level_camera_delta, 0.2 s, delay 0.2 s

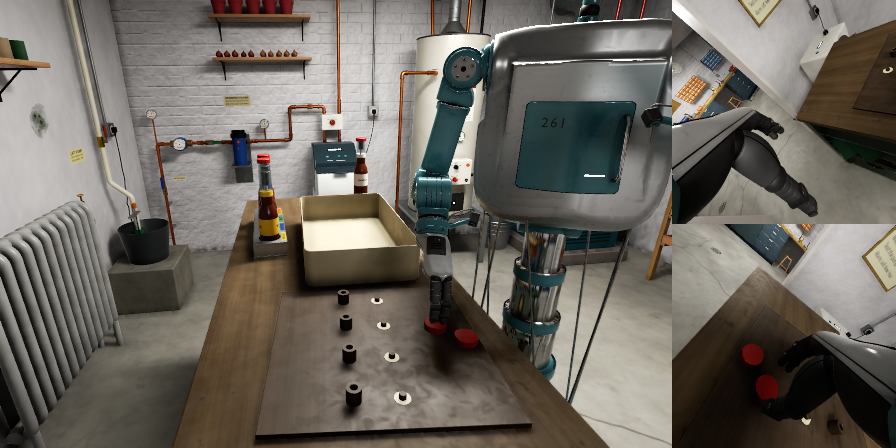R 188 396 625, 0 100 0, -19 0 -98, 55, tips 15 12 124, 24 81 125, 6 82 126. L 508 193 475, 0 100 0, 37 0 93, 96, tips 15 12 123, 21 -106 124, 4 -106 125. Base. Camera 453, -1 34 94, 100 1 0

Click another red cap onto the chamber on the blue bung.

R500522500500500500491t500505500i500497500m500498499 L500500500 B500500500
